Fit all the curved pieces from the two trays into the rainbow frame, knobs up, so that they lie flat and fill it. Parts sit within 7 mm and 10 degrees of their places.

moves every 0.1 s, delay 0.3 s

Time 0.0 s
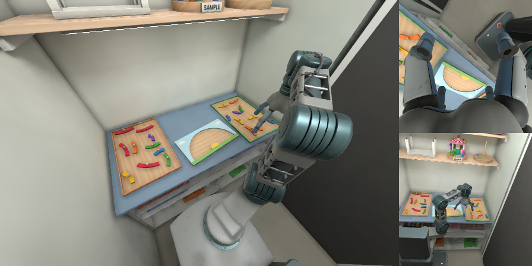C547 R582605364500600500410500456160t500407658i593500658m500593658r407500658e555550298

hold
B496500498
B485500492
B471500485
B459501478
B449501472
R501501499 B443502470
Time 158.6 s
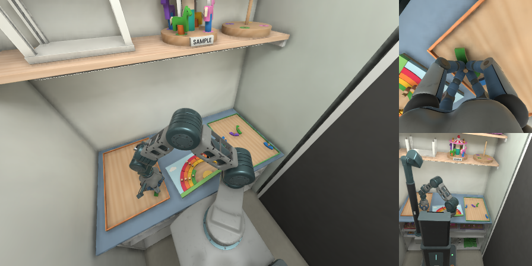C547 R438686324500600500442500581008t500487657i514500658m500514657r486500657e489570319

R522488511500491500500t500508496m500487493r510500495
R532493515500490500500i487500494m500486493
R540496519500489500500t500509495i486500493m500485492r511500494e533492502
R546499521500489500500t500510495i484500492m500483491r513500493
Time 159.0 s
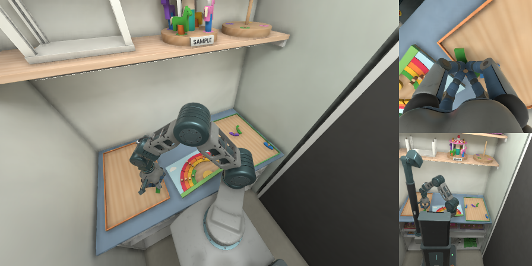C547 R443678326500600500436500577007t500487657i514500658m500513658r487500657e495565319

R549500522500489499500i484500491
R549501523500489499500
R550501524500489499500
R550500524500490500500
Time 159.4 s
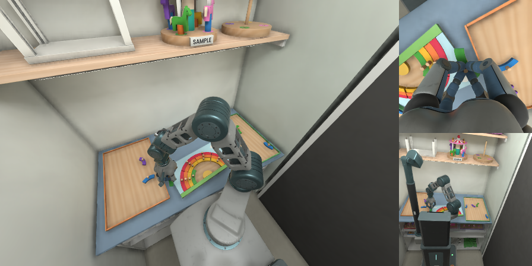C547 R459676334499600500425500566007t500487657i513500658m500513658r487500657e508561320

R550500523500489500500
R549500523500489499500
R550501523500489499500
R549501524500489499500
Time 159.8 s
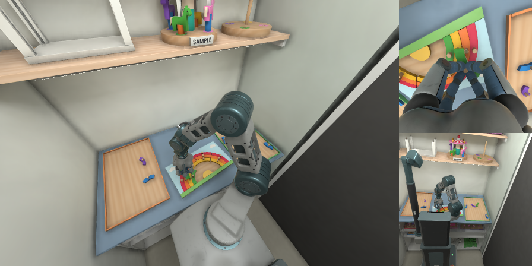C547 R480676344499600500415500553007t500487657i513500658m500513658r487500657e521557321

R549501523500489499500
R546500522501489500500
R542501520501489500500
R534502516500490499500e517503500
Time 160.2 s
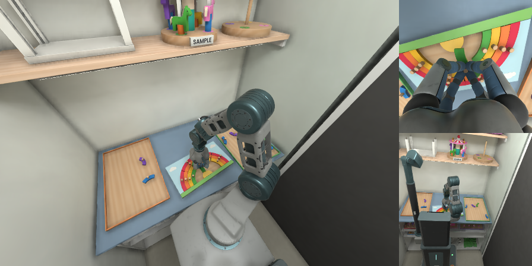C547 R499676353500600500409500541007t500487657i513500658m500513658r487500657e533556322

R525504512500491499500t500511494m499483490r512500494e511504501
R516506506500493500500
R508507504501495500500
R503505502
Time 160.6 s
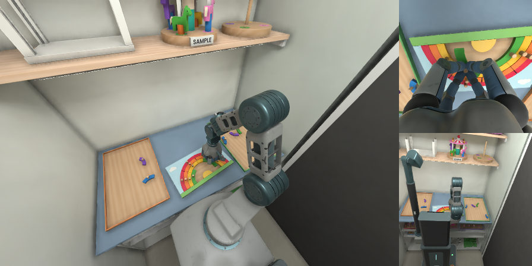C547 R516677361500600500403500526007t500487657i513500658m500513658r487500657e542556322

Rm499483490
R500501500m499483490
Rm499483490
Ri484501491m499483490r511501494
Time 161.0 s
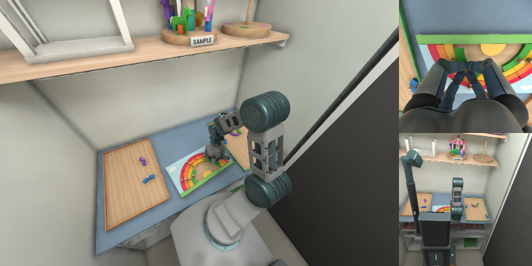C547 R521679363500600500402500519007t500488657i513500658m500513658r487500657e543557324

Ri484501491m499482490r511501494
Ri484501491m498482490r511501494
R499503500499501500500i484501491m498482490r511501494
R500509500499502500500i484501491m498482490r511501494
R500512500500502501500i484501491m498482490r511501494
R500513500i484501491m498482490r511501494
R500511500500501500500i484501491m498482490r511501494
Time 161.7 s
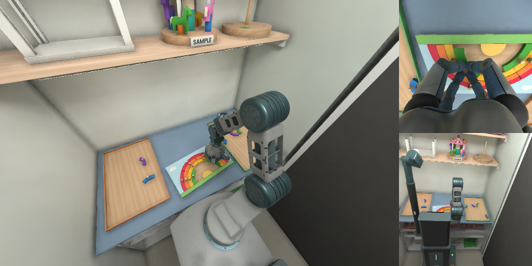C547 R521680363500600500402500519006t500488657i513500658m500513658r487500657e543557324

R500511500i484501491m498482490r511501494
R502509501i484501491m498482490r511501494
R506508502i484501491m498482490r511501494
R507506503i484501491m498482490r511501495
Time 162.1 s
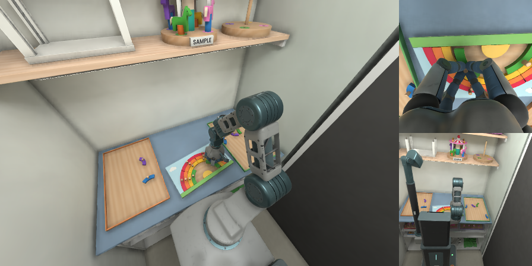C547 R521685363500600500402500521006t500488657i513500658m500513658r487500657e541560328

R505504501i484501491m498482490r510501495
R502502500i484501491m498482490r510501495
Ri484501491m498482490r510501495
Rt499511494i484501491m498482490r510501495
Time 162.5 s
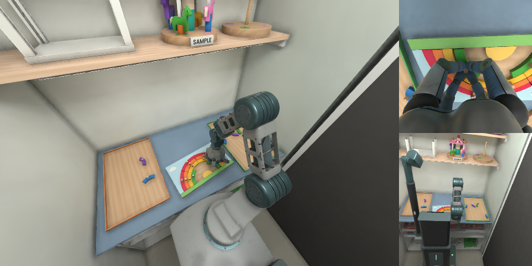C547 R522688364500600500402500522006t500488657i513500658m500513658r487500657e541561330

Rt499511494i484501491m498482490r510501495
Rt499511494i484501491m498482490r510501495
Rt500508496i488501494m498486493r508501496
Rt500503499i496500498m499495498r503500499
Rt500499500i501500500m500501500r499500500
Rt500497500i503500500m500503500r497500500
R500502500t500495500i505500500m500505500r495500500
Rt500492500i508500499m500508499r492500500
Ri506500499m500508499r494500500
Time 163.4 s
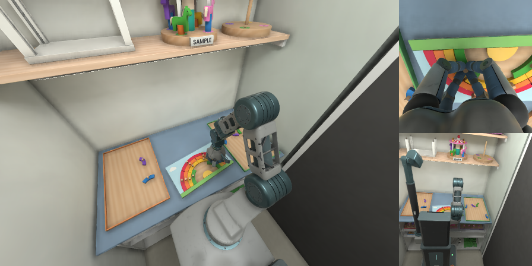C547 R523688364500600500402500522008t500487657i514500658m500514658r486500657e541561331

Rm500508500
R500500501i501500500m500502500
R500496500t500498500m500499500
R500491501t500499500m500498500
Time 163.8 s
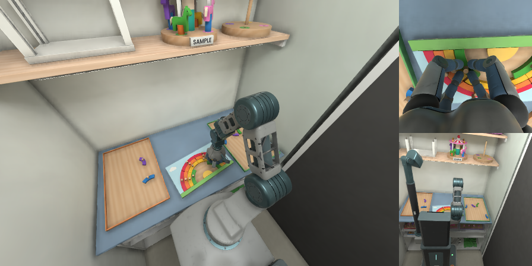C547 R523688364500600500402500522022t500480657i521500657m500521657r480500657e541561331

R502486502500501500500t500501500
R504484506500502500500t500501500
R509486513500504500500
R515490522500506500500
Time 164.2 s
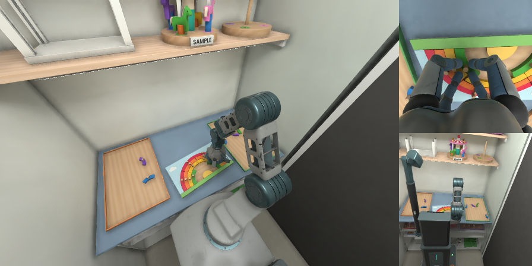C547 R523686364500600500402500522026t500477657i522500657m500522657r478500657e541560329

R522495531500507500500
R526499538500507500500
R530501544500507500500
R532501547500507500500
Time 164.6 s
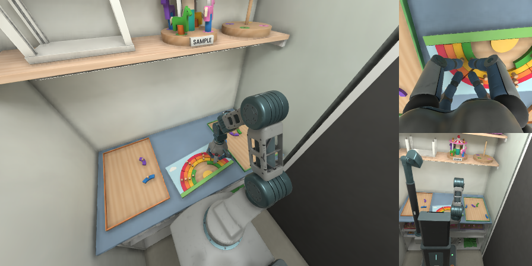C547 R527680369500600500404500527024t500478657i522500657m500522657r478500657e545559328

R533500548500507499500
R533500547501507499500
R533501547501508500500e514521526
R533501547501508500500e514524526
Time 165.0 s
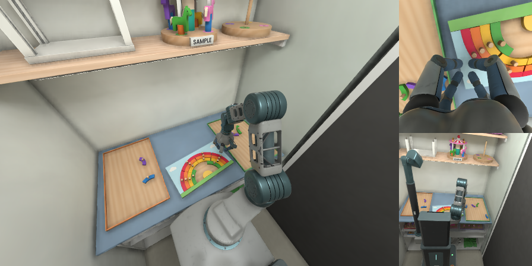C547 R539680387499600499407499537024t500478657i522500657m500522657r478500657e550563338

R534501548501507499500
R532500548501507499500
R532500548501507500500
R533501547501507500500
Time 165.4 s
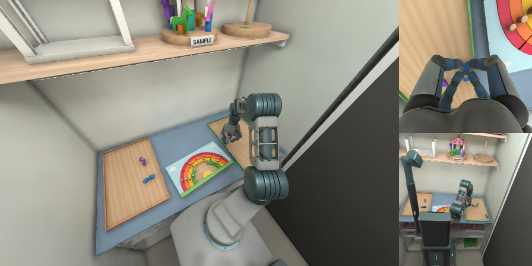C547 R553680407499600499412500547024t500478657i522500657m500522657r478500657e555572349

R531501545501507499500
R527501542501507499500
R522502534501507499500
R517504525501506499500
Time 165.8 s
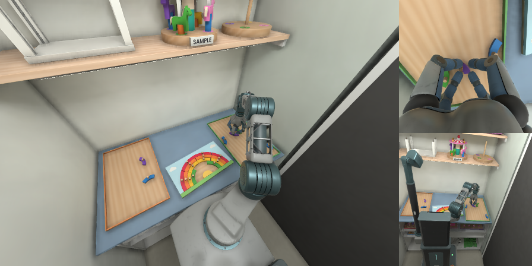C547 R567680426499600499417500555024t500478657i522500657m500522657r478500657e559584362

R510505516501505499500
R505506509
R502505504501501500500
hold
